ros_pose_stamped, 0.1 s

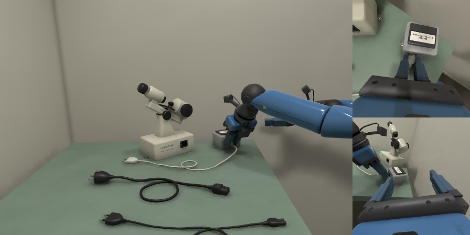R 444 -247 119, 100 1 -6, 4 -90 44, 94. L 569 -132 39, 33 -47 -82, -82 -57 0, 19. Camera 494 869 377, 26 -94 -24, -97 -25 -4
right_pose: {position: {x: 0.4439, y: -0.2472, z: 0.1187}, orientation: {x: 0.709, y: 0.169, z: 0.668, w: 0.150}}
right_gripper: {position: 0.0940}
left_pose: {position: {x: 0.5688, y: -0.1321, z: 0.0393}, orientation: {x: 0.844, y: -0.442, z: 0.270, w: 0.140}}
left_gripper: {position: 0.0188}

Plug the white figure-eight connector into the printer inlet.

right_pose: {position: {x: 0.4453, y: -0.2495, z: 0.1173}, orientation: {x: 0.710, y: 0.168, z: 0.668, w: 0.149}}
left_pose: {position: {x: 0.5754, y: -0.1409, z: 0.0399}, orientation: {x: 0.842, y: -0.441, z: 0.278, w: 0.143}}
left_gripper: {position: 0.0000}
